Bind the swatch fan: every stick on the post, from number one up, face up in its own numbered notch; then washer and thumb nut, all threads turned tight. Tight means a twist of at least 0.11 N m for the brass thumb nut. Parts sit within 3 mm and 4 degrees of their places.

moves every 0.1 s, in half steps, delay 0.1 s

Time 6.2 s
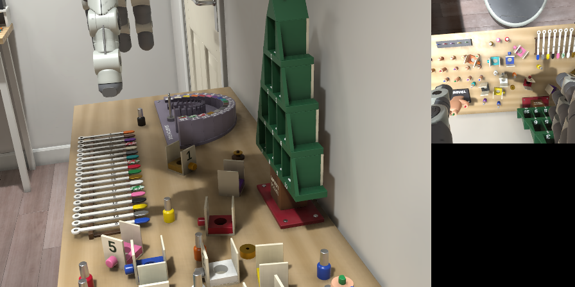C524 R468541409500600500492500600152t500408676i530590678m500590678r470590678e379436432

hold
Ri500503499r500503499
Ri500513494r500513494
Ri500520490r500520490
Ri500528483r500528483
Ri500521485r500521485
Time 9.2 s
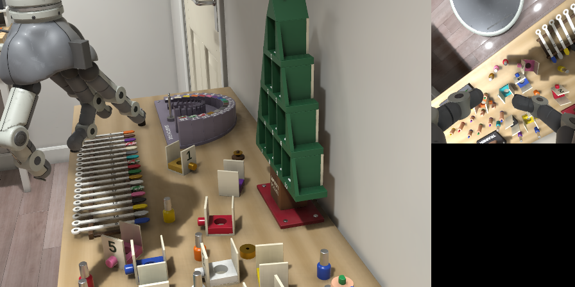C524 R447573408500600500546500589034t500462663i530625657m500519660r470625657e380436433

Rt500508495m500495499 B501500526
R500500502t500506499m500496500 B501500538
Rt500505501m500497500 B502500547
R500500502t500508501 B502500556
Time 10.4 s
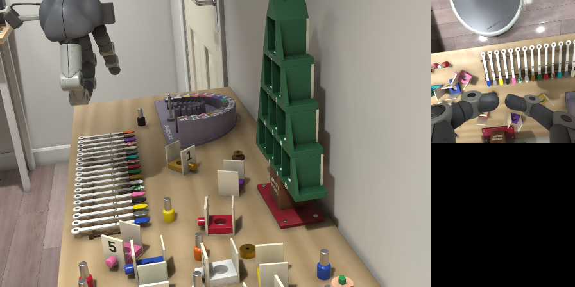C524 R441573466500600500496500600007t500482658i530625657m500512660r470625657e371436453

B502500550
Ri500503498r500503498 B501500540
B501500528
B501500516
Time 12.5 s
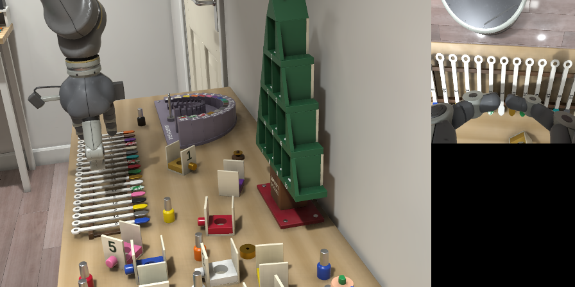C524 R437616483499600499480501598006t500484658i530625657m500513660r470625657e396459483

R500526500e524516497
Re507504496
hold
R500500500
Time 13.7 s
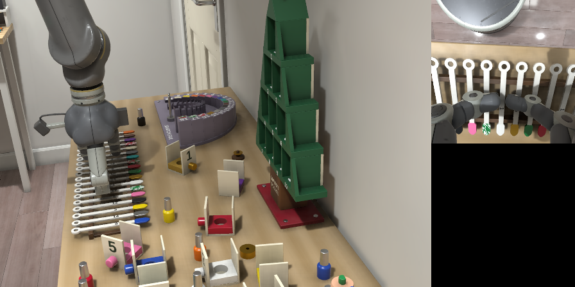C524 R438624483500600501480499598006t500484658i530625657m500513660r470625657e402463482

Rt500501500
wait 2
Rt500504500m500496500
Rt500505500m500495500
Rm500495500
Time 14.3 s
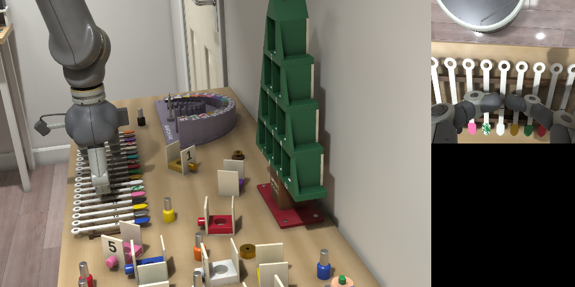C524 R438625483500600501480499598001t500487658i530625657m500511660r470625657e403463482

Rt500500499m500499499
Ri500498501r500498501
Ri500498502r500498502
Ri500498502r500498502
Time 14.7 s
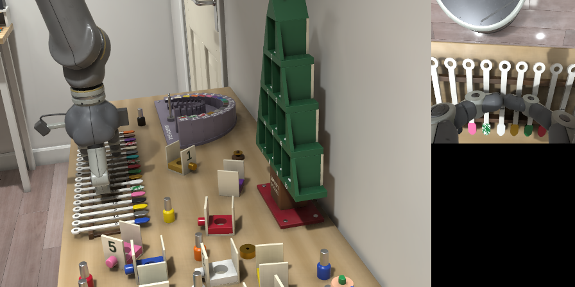C524 R438625483500600501480499598001t500487658i530623658m500511660r470623658e403463482

R500492500i500497503r500497503
R500484500i500498501r500498501
R500474500
R500468500
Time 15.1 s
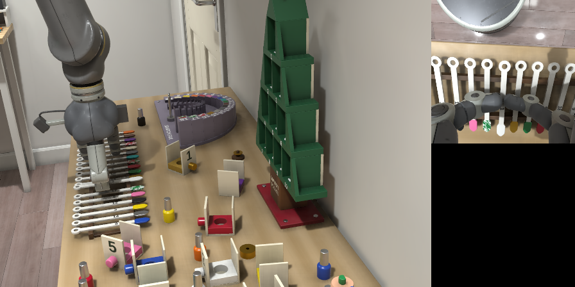C524 R438622483500600501480499598001t500487657i530620661m500511660r470620661e401462482

R499478499i500503497r500503497
hold
hold
hold
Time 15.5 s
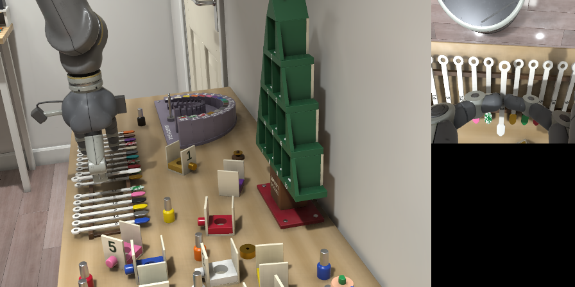C524 R438618483500600501480499598001t500487657i530616664m500511660r470616664e398459481

R503480506500498500500t500501500m500498499
R506454519500492500500i500504497r500504497e460478507
R510432543500482500500i500503497r500503497e442472511
R515424568500472500500i500503498r500503498
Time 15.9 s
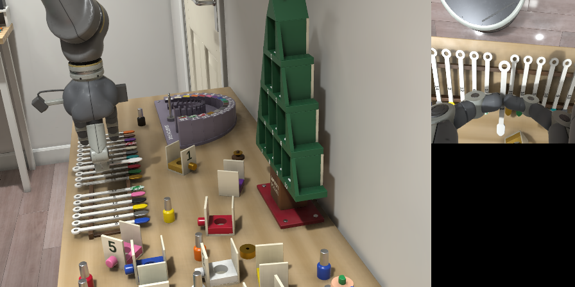C524 R439609488500600501473499596001t500486658i530618663m500511660r470618663e390455482

R524442593499462501500i500501499r500501499
R529470610499454501500i500497502r500497502
R530490620500450500500i500497502r500497502
R528498621500450500500i500497502r500497502e508538544
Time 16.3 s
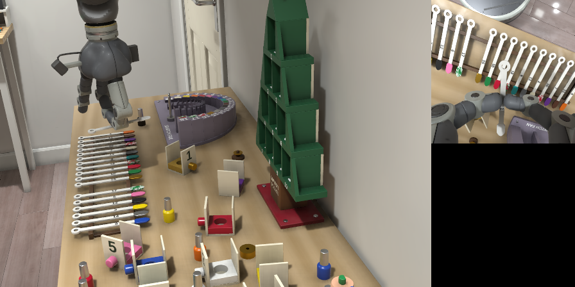C524 R445601511499600501443499582001t500486658i530616664m500511660r470616664e386456487

R528500618500450500500i500497502r500497502e510544546
R528502618501450499500
R530500620501450499500
R528500618501450499500
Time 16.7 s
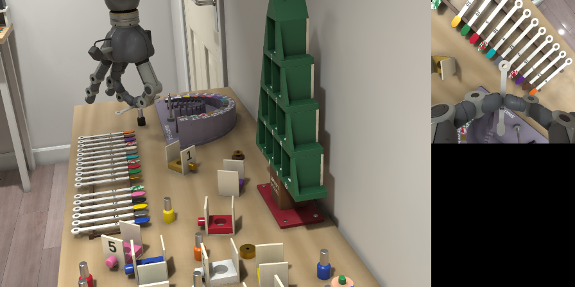C524 R451601537499600500416499554001t500486658i530614666m500511660r470614666e389467496

R528500618501450499500
R530500617501450499500e526568539
R529500610501452499500e524572538
R525500606503456500500e526578533
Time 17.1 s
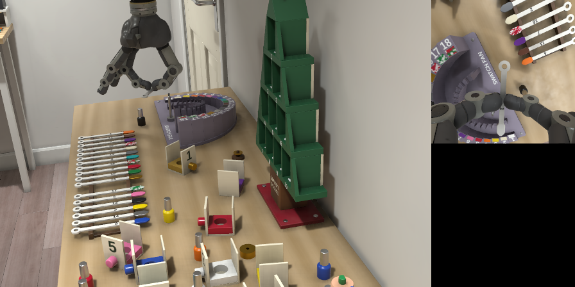C524 R457601563499600499402500518001t500486658i530613666m500511660r470613666e395482505

R525500597503460500500
R522500586503464497500
R516502564503474497500
R509504539503486500500
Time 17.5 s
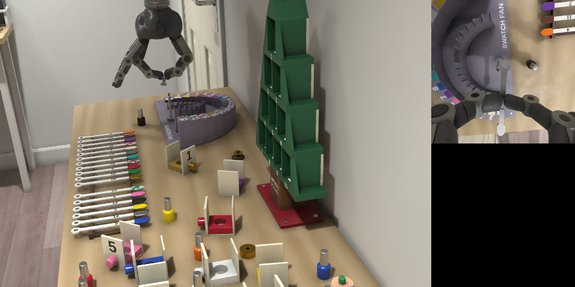C524 R461601581500600499400499491001t500486658i530613666m500511660r470613666e401501511

R507506516503494500500
R504506504
hold
R499500501501500499500
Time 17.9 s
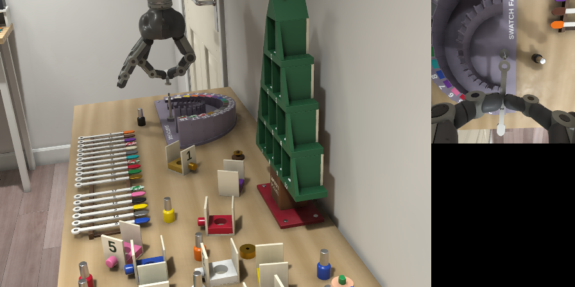C524 R462603583499600500401499488001t500486658i530613666m500511660r470613666e402505511

R500500500
hold
hold
R502504496
R502510490
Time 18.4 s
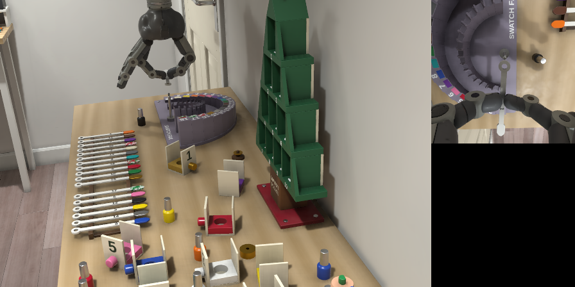C524 R462603583500600500401500488001t500486658i530613666m500511660r470613666e402504511

R502514490
R502514493
R500514497
R499516499
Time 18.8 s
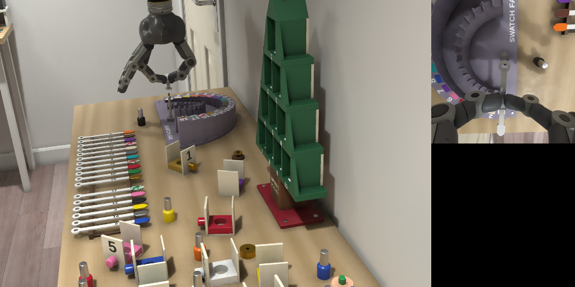C524 R463605582500600500401500488001t500486658i530613666m500511660r470613666e402503511

R500514500
R500510500
R500508500
R500506500
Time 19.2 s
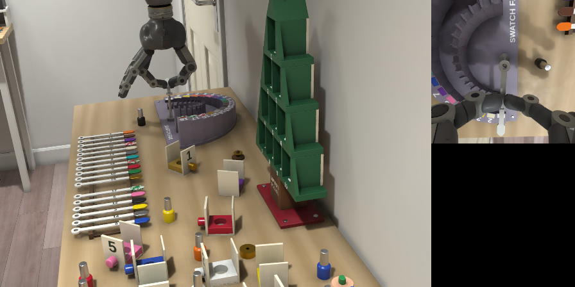C524 R462609582500600500401500488001t500486658i530613666m500511660r470613666e402505511

R500504500
hold
hold
hold
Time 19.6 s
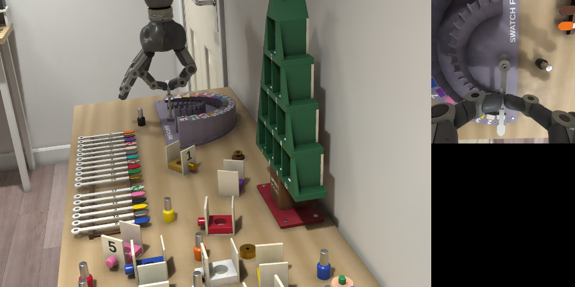C524 R462609582500600500401500488001t500486658i530613666m500511660r470613666e402506511

R500500500
R500502500
R500504500
R500504500
R500504500
R500504500
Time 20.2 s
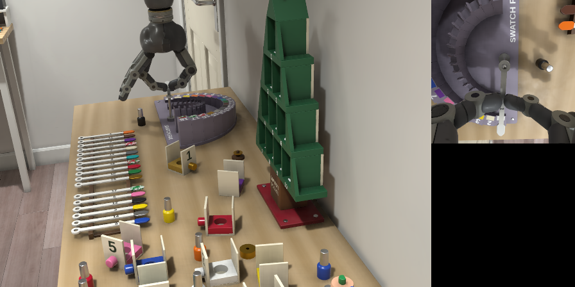C524 R462610582500600500401500488001t500486658i530613666m500511660r470613666e402506511

R500504500
hold
hold
hold
R501506499
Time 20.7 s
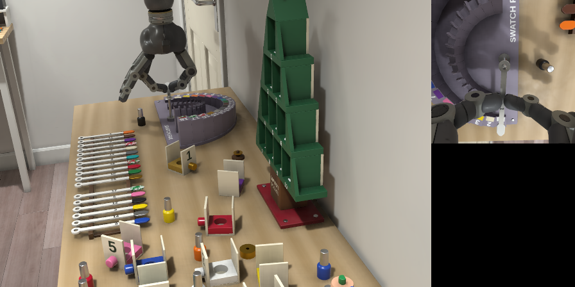C524 R462611582500600500401500488001t500486658i530613666m500511660r470613666e403507511

R501512499
R500518500
R500520500
R499522499
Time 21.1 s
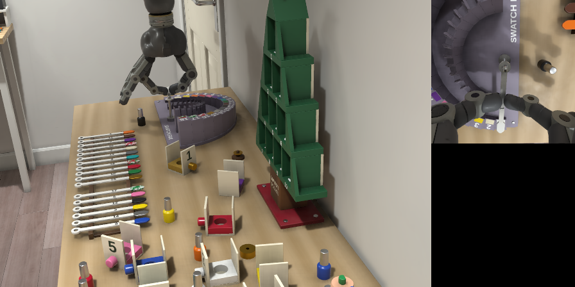C524 R462613582500600500401500488001t500486658i530613666m500511660r470613666e403508511

R499524499
R500524500
R500520500
R500520500
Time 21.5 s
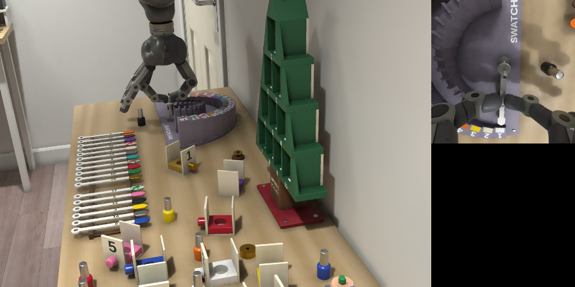C524 R462619582500600500401500488001t500486658i530613666m500511660r470613666e403511512

R501524499
R499524499
R500522497
R499516499
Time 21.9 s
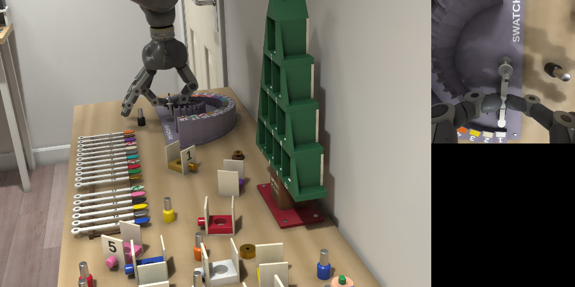C524 R463621582500600500401500488004t500486658i530613666m500513660r470613666e404514512

R499506499m500497499
R499502499
R500500500
hold
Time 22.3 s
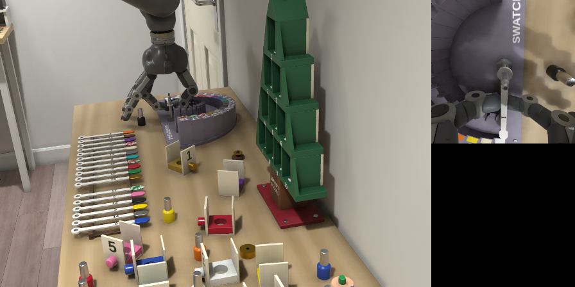C524 R462624581500600500401500488000t500487658i530613666m500509659r470613666e404515512

hold
hold
Rt500499500i500503498m500501500r500503498
Rt500497500i500508494m500504501r500508494
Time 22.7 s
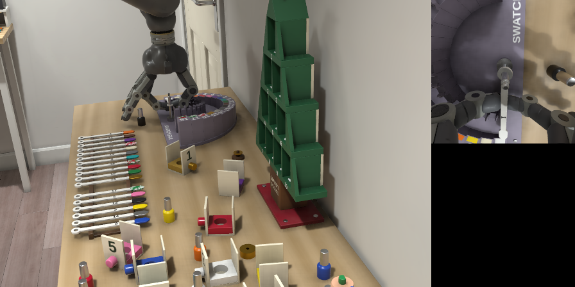C524 R462624582500600500401500488000t500487658i530614665m500509659r470614665e404515512

Rt500495500i500510492m500506501r500510492
Ri500508493m500506501r500508493
hold
hold
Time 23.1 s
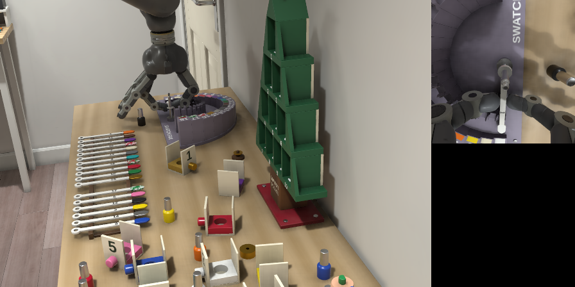C524 R462624582500600500401500488010t500483658i530624658m500515660r470624658e404515512

hold
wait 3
R500496500
R500490500
R500486500
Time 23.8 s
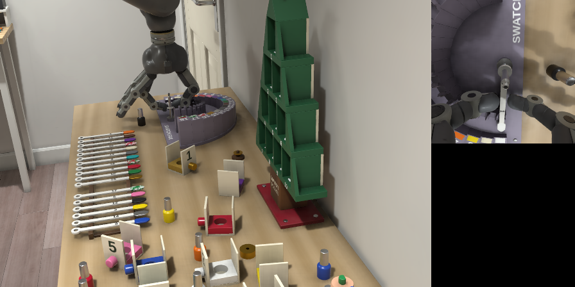C524 R462623582500600500401500488011t500482658i530624657m500516660r470624657e404514512

R500486500
R500490500
hold
hold
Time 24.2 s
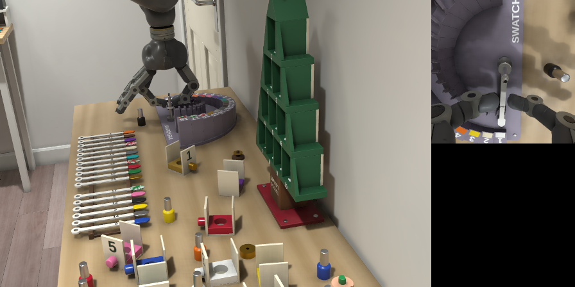C524 R462621582500600500401500488011t500482658i530624657m500516660r470624657e404513512

hold
R501496499490500498500t500502500i500499501m500497499r500499501
R500492497482500498500t500503499i500496503r500496503
R500492497479500498500t500502500i500500501m500498499r500500501
R500492497480500496500i500502499m500499500r500502499
